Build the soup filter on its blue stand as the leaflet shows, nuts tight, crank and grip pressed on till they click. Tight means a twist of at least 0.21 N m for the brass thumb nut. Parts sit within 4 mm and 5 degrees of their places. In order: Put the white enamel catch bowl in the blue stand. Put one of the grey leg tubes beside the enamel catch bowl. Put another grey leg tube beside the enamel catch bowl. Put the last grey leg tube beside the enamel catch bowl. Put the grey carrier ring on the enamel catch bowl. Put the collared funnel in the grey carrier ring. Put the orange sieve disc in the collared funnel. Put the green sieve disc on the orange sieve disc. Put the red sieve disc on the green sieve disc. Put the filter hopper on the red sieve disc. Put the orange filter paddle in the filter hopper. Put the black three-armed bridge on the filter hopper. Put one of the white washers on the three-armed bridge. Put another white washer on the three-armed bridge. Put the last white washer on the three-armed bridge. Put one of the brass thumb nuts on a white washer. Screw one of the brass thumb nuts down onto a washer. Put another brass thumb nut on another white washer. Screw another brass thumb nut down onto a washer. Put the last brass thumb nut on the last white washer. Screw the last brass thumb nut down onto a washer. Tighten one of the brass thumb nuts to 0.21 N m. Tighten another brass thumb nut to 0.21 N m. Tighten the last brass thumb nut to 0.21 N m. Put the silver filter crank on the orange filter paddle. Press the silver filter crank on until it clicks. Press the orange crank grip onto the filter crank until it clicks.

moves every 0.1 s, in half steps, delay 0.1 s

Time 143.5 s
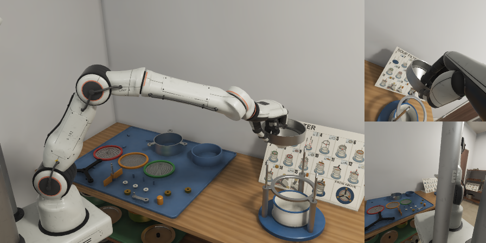C525 R572668568525594524568465564000t520554675i531575677m506572678r486561580l469560572e433601531

R536514435501496498500
R528510449
R522506459501498498500
R514504473
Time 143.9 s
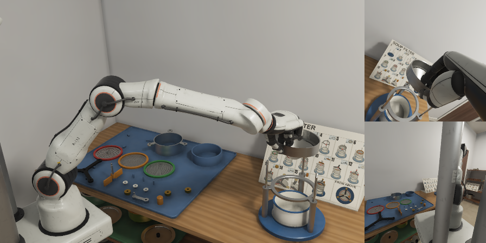C525 R580672554524594525566465566000t520554675i531575677m506572678r486561580l469560572e443608526

R508502482t501530488m500482489
hold
R499496497499500497500m499484490
Ri498484493m496486492
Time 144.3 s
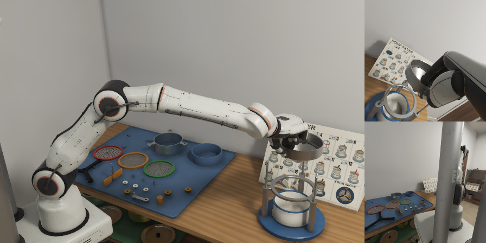C525 R582673551525594525566465567000t521554675i531574677m512572678r486561580l469560572e446611524

R497496501
hold
Ri497485493m496483490
R495494502
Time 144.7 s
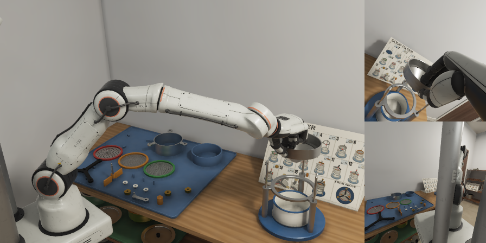C525 R582673551525594525566465567000t521554675i532574677m511573678r486561580l469560572e446611524

R494494504
hold
R495496502
R496496500
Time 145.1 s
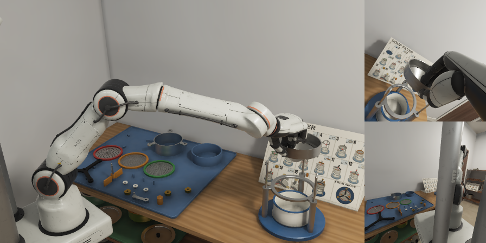C525 R582673552525594525566465567000t520554675i532574677m511573678r486561580l469560572e446610524

Rm496482489
R497504501503500499500
R497524501503500497500
R497548501504500495500i498487494
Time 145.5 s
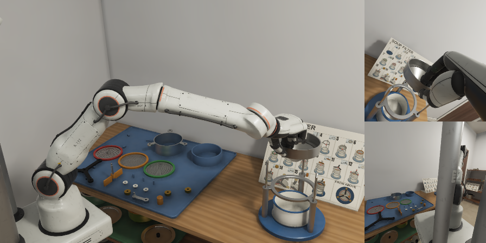C525 R582675552526593526565464566000t521554675i532573677m513573678r486561580l469560572e446611524

R498570504508500492500
R498584504508500492500
R497590501
R496586500
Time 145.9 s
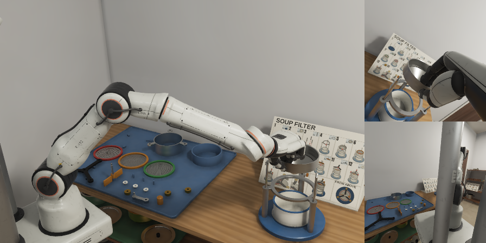C525 R583690553529591529564459565000t521554675i532573677m513573678r486561580l469560572e448612523

R496576500
R497562501t501529488m494481488
R496550500
R496538500
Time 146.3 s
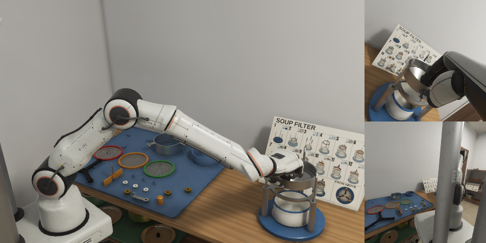C525 R583708553529591529564459565000t521554675i532573677m512573678r486561580l469560572e454618523

R496524498
R498510499
hold
Rt502529488m494480487
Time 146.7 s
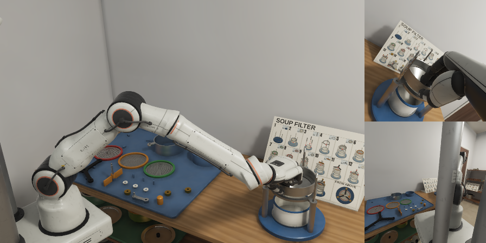C525 R583712553529591529564459565000t521554675i532573677m512573678r486561580l469560572e455619522

hold
hold
Ri498488495
hold
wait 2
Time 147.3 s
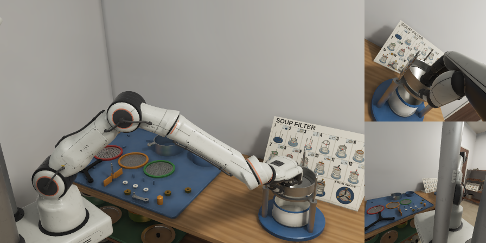C525 R583712553529591529564459565000t521554675i533573677m512573678r486561580l469560572e455619522

R498498499
R499500497502500501500m495479487
R500502496501500503500
R499502497
R498500499
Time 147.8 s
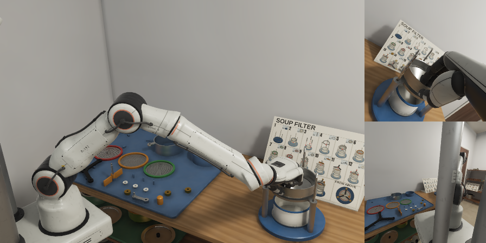C525 R583713552527592529565460565000t520554675i533574677m509573678r486561580l469560572e456621522

R496500498500500500500t504529488
R496500498
R498502499
R497502501
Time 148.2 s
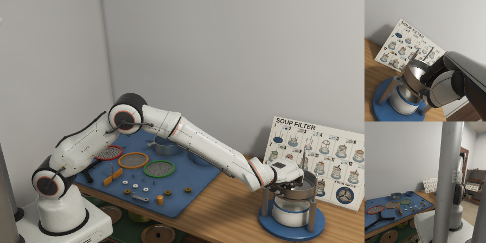C525 R583714552527592529565461565000t520554675i533574677m509573678r486561580l469560572e457621522

R497500501
R496500500
R496496498
hold
hold
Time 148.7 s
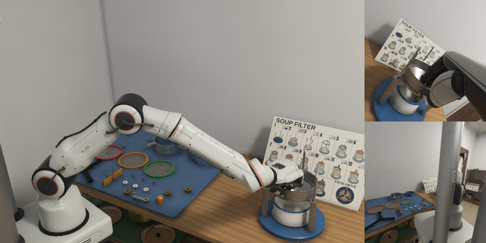C525 R583715552527592529565460565000t520554675i533574677m509573678r486561580l469560572e457621522

R497496501t505529489m497478486
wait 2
Rt502515495i499494497m498489493
Rt499500500i500499500m499500500
Rt500499500i500501500m500501500
R498498499t500499500i500501500m500501500
Rt500499499i500502499m500501499
